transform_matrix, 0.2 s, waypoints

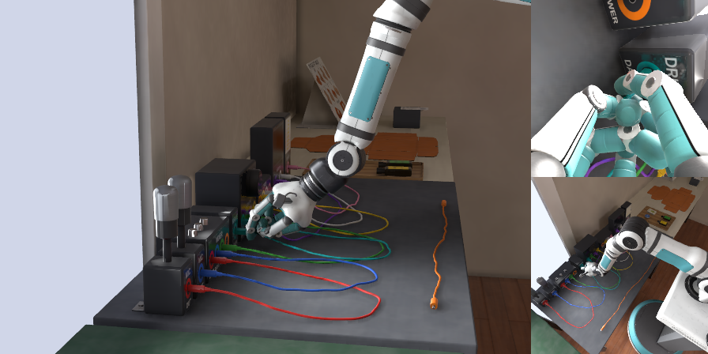R 740 109 31, 74 0 -68, 21 -95 23, 13, tips 0 15 124, 9 -7 145, 4 9 145, 16 -11 102, 22 8 79. Base. Camera 407 1730 519, 18 -96 -21, -98 -19 0
matrix: 0.642 0.212 0.737 0.740 0.314 -0.949 0.000 0.109 0.700 0.232 -0.676 0.031; gripper: 0.013; thumb: 0.000 0.015 0.124; index: 0.009 -0.007 0.145; middle: 0.004 0.009 0.145; ring: 0.016 -0.011 0.102; little: 0.022 0.008 0.079
base: 0.000 0.000 0.000

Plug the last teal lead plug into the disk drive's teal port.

matrix: 0.631 0.208 0.747 0.751 0.312 -0.950 0.000 0.110 0.710 0.233 -0.665 0.036; gripper: 0.038; thumb: 0.000 0.028 0.100; index: 0.032 0.002 0.151; middle: 0.026 0.018 0.152; ring: 0.013 -0.017 0.094; little: 0.020 0.007 0.094
base: 0.000 0.000 -0.001
